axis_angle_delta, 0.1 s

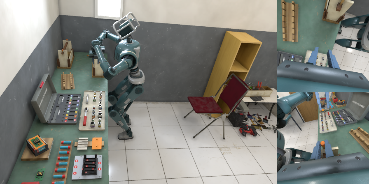R 311 -5 238, -2 89 -45, 100 3 0, 14. L 341 205 274, 1 -26 -97, -100 -3 0, 30. Base. Camera 303 1942 1143, -18 -81 -56, -98 15 11

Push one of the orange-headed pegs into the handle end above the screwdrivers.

right position: 0.0 0.0 -0.4; gripper: 0.0
base: 0.0 0.0 0.0
